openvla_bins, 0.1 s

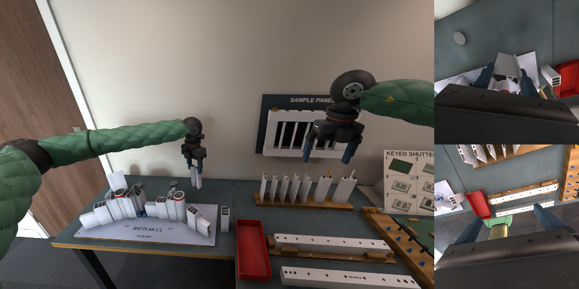R 338 45 494, 0 89 46, 100 3 -6, 110. L -104 115 748, 0 89 46, 82 26 -51, 53. Base. Camera 641, 0 -89 -46

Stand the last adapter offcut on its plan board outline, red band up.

128 128 128 128 128 128 255 127 122 119 128 158 144 99 128 128 128
